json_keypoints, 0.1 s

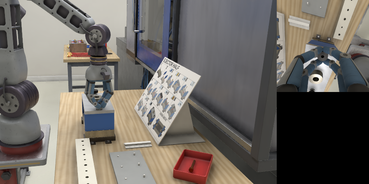R 609 -109 1000, 0 0 -100, -97 -26 0, 0, tips 19 -7 145, 18 7 146, -18 7 146, -18 -8 146. Base. Camera 504 -1166 1353, 23 93 -28, 97 -23 2
{"arm": {"points": [609.8, -108.9, 1120.3, 618.8, -106.0, 1000.3, 599.5, -111.2, 1000.3], "thumb": [19.3, -7.5, 145.5], "index": [18.4, 7.1, 145.7], "middle": [-18.4, 6.7, 146.1], "ring": [-18.4, -7.9, 146.0]}, "base": [0.0, 0.0, 0.000]}

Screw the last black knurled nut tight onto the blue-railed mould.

{"arm": {"points": [609.3, -108.2, 1126.3, 619.2, -109.6, 1006.3, 599.3, -107.9, 1006.3], "thumb": [18.9, 0.6, 141.5], "index": [18.4, -6.6, 139.0], "middle": [-18.4, -8.0, 138.9], "ring": [-18.4, 7.3, 138.7]}, "base": [0.0, -0.2, 0.000]}
